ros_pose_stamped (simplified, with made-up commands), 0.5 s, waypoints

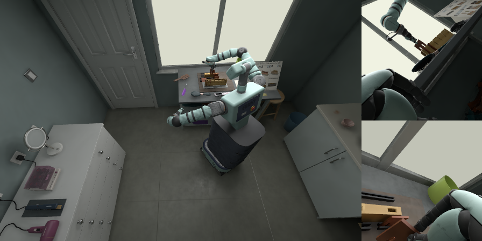R 598 -197 952, 3 -7 -100, 24 -97 7, 0, tips 12 30 104, 14 43 105, 5 38 53. L 463 296 706, 35 -60 -71, -24 68 -69, 18, tips 13 -24 105, 18 -55 105, 3 -55 106. Base. Camera -398 812 1996, 49 -28 -82, -54 -84 -4
right_pose: {position: {x: 0.5981, y: -0.1968, z: 0.9521}, orientation: {x: 0.992, y: 0.123, z: 0.010, w: 0.036}}
right_gripper: {position: 0.0000}
right_thumb: {thumb_x: 0.0124, thumb_y: 0.0303, thumb_z: 0.1044}
right_index: {index_x: 0.0140, index_y: 0.0430, index_z: 0.1055}
right_middle: {middle_x: 0.0050, middle_y: 0.0375, middle_z: 0.0530}
left_pose: {position: {x: 0.4627, y: 0.2957, z: 0.7058}, orientation: {x: -0.180, y: 0.908, z: -0.358, w: 0.124}}
left_gripper: {position: 0.0182}
left_thumb: {thumb_x: 0.0129, thumb_y: -0.0239, thumb_z: 0.1047}
left_index: {index_x: 0.0175, index_y: -0.0547, index_z: 0.1054}
left_middle: {middle_x: 0.0029, middle_y: -0.0548, middle_z: 0.1057}
base: {forward: 0.0000, left: 0.0000, turn_left: 0.000}

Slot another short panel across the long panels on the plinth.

right_pose: {position: {x: 0.5489, y: -0.1795, z: 0.9521}, orientation: {x: 0.986, y: -0.164, z: -0.006, w: 0.037}}
right_thumb: {thumb_x: 0.0143, thumb_y: 0.0403, thumb_z: 0.1014}
right_index: {index_x: 0.0153, index_y: 0.0342, index_z: 0.1018}
right_middle: {middle_x: 0.0050, middle_y: 0.0375, middle_z: 0.0529}
left_pose: {position: {x: 0.4626, y: 0.2956, z: 0.7059}, orientation: {x: -0.180, y: 0.908, z: -0.357, w: 0.124}}
left_gripper: {position: 0.0183}
left_thumb: {thumb_x: 0.0128, thumb_y: -0.0242, thumb_z: 0.1046}
left_index: {index_x: 0.0176, index_y: -0.0553, index_z: 0.1052}
left_middle: {middle_x: 0.0029, middle_y: -0.0547, middle_z: 0.1057}
base: {forward: 0.0000, left: -0.0002, turn_left: 0.000}
